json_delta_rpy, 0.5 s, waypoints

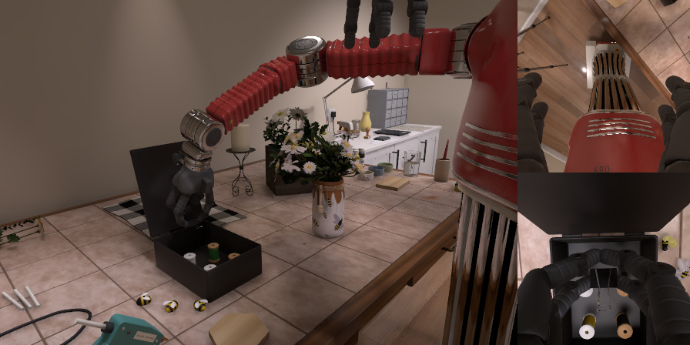R 663 -266 124, 25 -25 -93, -71 -70 0, 0, tips 18 -8 142, 18 2 140, -18 18 146, -18 -19 146. L 325 59 501, 0 0 -100, 0 -100 0, 126, tips 18 74 147, 18 -74 147, -18 -74 147, -18 74 147. Camera 479 542 448, 1 -97 -26, -100 0 -2

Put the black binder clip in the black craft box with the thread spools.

{"right": {"position": {"x": 5.7, "y": -5.6, "z": -66.2}, "grip": 0.12, "thumb": {"thumb_x": 0.0, "thumb_y": -8.3, "thumb_z": 3.2}, "index": {"index_x": 0.0, "index_y": 11.1, "index_z": 5.1}, "middle": {"middle_x": 0.0, "middle_y": -7.1, "middle_z": -2.2}, "ring": {"ring_x": 0.0, "ring_y": 7.2, "ring_z": -2.3}}, "left": {"position": {"x": 0.1, "y": -0.1, "z": 0.1}}}
